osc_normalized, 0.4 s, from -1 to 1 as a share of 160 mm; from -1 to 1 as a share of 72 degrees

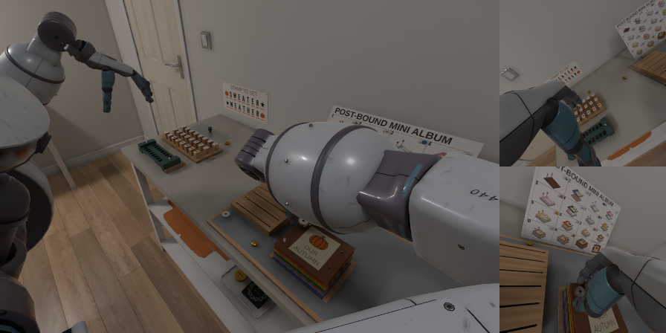R 676 -105 883, 2 -2 -100, 89 -46 2, 29, tips 22 33 153, 34 82 154, 8 82 154. L 489 527 1084, 0 0 -100, -100 0 0, 119, tips 21 14 152, 30 -130 154, 6 -130 154. Base. Camera 279 -374 1353, 53 65 -55, 76 -65 -3

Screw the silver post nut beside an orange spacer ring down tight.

[0.006, -0.011, 0.002, -0.004, -0.002, 0.548, 0.43, -0.001, 0.012, 0.000, 0.000, 0.007, 0.000, 0.006, 0.000, -0.002, 0.000, 0.000, 0.000, 0.000, 0.000, 0.000, -1.00, 0.000, 0.000, 0.000, 0.000, 0.000, 0.000, 0.000, 0.000, 0.000, 0.000, 0.000, 0.000]
